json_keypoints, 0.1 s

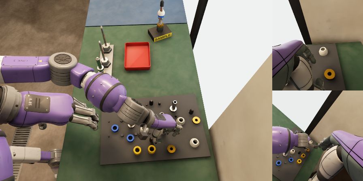R 418 -47 381, 0 0 -100, 100 0 0, 96, tips 15 -12 123, 21 106 124, 4 106 125, -13 107 122. L 688 -47 63, 8 -37 -93, -98 -22 0, 26, tips 16 -19 106, 16 -75 108, 6 -44 74, -10 -40 66. Base. Camera 559 -248 806, 6 51 -86, 98 -18 -4
{"right": {"points": [417.4, -46.7, 501.3, 359.7, -46.6, 381.1, 475.7, -46.5, 381.4], "thumb": [14.9, -12.0, 123.1], "index": [21.1, 105.6, 124.2], "middle": [3.9, 106.3, 125.3], "ring": [-12.5, 106.7, 121.6]}, "left": {"points": [678.4, -2.8, 174.3, 665.5, -51.9, 63.2, 710.2, -41.9, 63.0], "thumb": [16.2, -18.6, 106.5], "index": [16.4, -75.1, 107.8], "middle": [6.2, -43.7, 74.1], "ring": [-10.0, -40.1, 66.1]}, "base": [0.0, 0.0, 0.000]}

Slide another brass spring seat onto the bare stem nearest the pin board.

{"right": {"points": [417.2, -46.4, 501.3, 359.5, -46.2, 381.2, 475.5, -46.2, 381.4]}, "left": {"points": [681.7, -11.2, 160.1, 671.6, -61.1, 49.0, 715.8, -49.5, 49.2], "thumb": [16.2, -18.8, 106.8], "index": [16.4, -75.2, 107.8], "middle": [5.4, -43.7, 74.3], "ring": [-10.0, -40.1, 66.2]}, "base": [0.0, -0.1, 0.000]}
